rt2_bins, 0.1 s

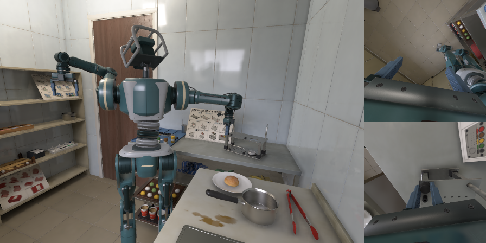R 180 -617 143, 0 -1 -100, 75 -66 0, 24. L 154 472 425, 0 0 -100, 0 -100 0, 110. Base. Camera -1057 14 519, 95 -21 -22, -21 -98 3

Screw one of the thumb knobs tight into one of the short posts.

0 128 127 128 128 128 88 221 128 128 128 128 128 128 0 128 128 128
